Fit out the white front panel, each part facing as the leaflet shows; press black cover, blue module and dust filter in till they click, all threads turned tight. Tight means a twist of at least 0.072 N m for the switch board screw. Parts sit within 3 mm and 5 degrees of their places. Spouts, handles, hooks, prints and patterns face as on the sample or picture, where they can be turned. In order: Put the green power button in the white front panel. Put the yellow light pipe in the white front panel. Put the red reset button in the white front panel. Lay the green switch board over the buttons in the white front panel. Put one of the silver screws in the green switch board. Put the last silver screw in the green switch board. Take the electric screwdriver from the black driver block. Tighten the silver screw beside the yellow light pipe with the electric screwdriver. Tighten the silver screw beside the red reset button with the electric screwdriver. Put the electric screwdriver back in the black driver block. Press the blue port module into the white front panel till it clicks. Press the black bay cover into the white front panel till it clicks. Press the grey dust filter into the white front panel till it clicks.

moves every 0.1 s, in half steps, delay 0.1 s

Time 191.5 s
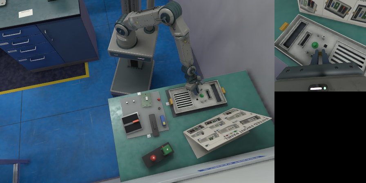C568 R599783361540583461431500428011e541666427

R500504500
R500504500
hold
hold
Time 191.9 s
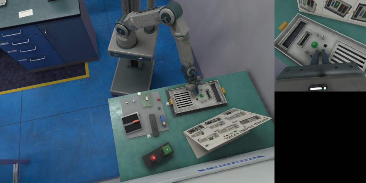C568 R599784361540583461431500428011e541667427

R500502500
hold
hold
R498500500
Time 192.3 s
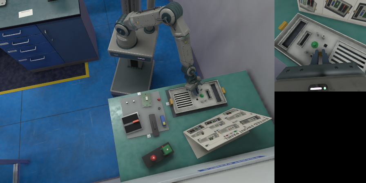C568 R599784361541583461431500428011e542667428

R498502500
R498504500502500500500
R500506500
hold
R500504502
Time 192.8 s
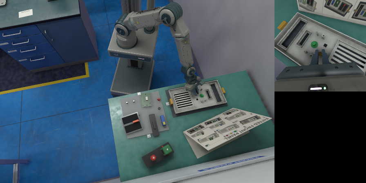C568 R599785361541583462431500428011e542667427

hold
hold
R500500500
hold
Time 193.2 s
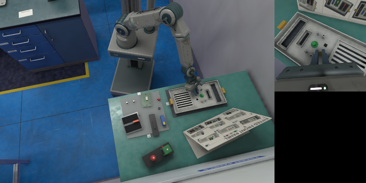C568 R599786361541583461431500428011e542668427

R500500500500500500510
R500500500500500500507
hold
hold
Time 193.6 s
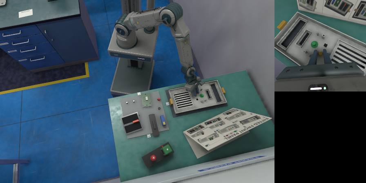C568 R599786361541583462431500428018e542668427

R498496500
R498480500
R496460500
R482434497
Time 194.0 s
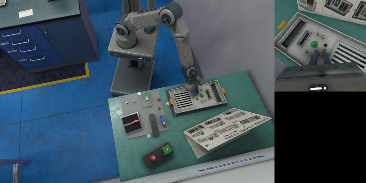C568 R599783361541583462431500428018e538664425

R461418492500500498512
R429428488
R405456490500500500500
R393482490
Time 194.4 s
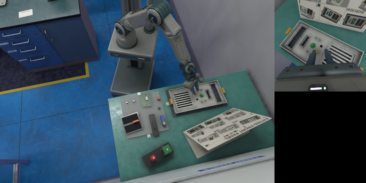C568 R589769359541582461431501428030e520653421

R389492488
R387498489
R387500487
R385504487
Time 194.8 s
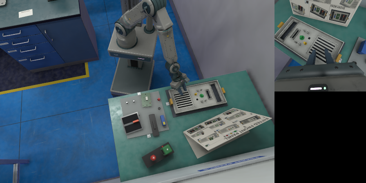C568 R566767357541583461431501428030e516647426

R385508485500500502500
R387514487
R393522486
R417538489
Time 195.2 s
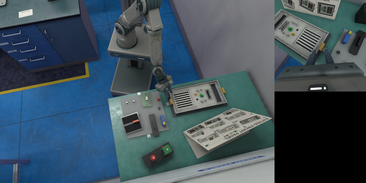C568 R543769354541583462431500428030e510646423

R448554493
R478556497500502502500
R494546500
R500528500
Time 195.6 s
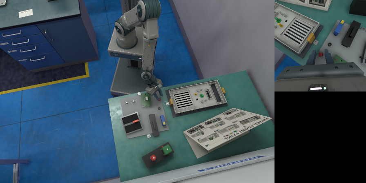C568 R533779353540583461431500428030e514652416

R500516500
hold
hold
hold
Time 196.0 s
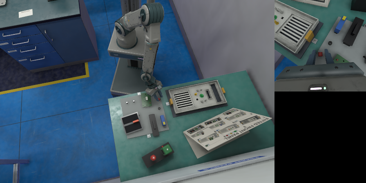C568 R533782353540583461430500428030e516654414

R498500500
hold
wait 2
R500508502
R500518502502500500500
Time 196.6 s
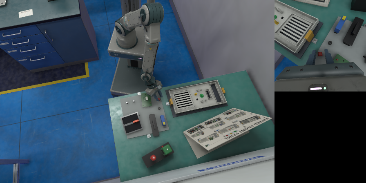C568 R533782353540583461430500428030e516654414

R500524502
R502522500
R502516502
R502510500
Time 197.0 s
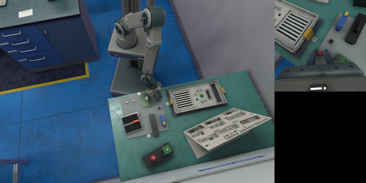C568 R534787353540583462430501428030e518658412

R500506500
hold
hold
R500500500500500500479
